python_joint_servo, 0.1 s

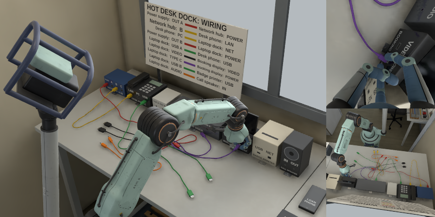R joints 12 23 76 15 53 -17, 630 -80 43, 29 11 -95, 96 -5 28, 29, tips 0 29 102, 17 10 147, -17 9 147. Torso joints 41. Base. Camera -501 -759 1179, 59 56 -58, 65 -76 -7
arm.servo_j([0.205, 0.395, 1.333, 0.263, 0.924, -0.292])
arm.gripper.move(0.029)
arm.move_thumb(0.000, 0.029, 0.102)
arm.move_index(0.017, 0.010, 0.147)
arm.move_middle(-0.017, 0.009, 0.147)
torso.move(0.041)
base.move(0.000, 0.000, 0.000)

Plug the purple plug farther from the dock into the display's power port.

arm.servo_j([0.187, 0.374, 1.372, 0.229, 0.887, -0.181])
arm.move_thumb(0.000, 0.028, 0.102)
arm.move_index(0.016, 0.010, 0.147)
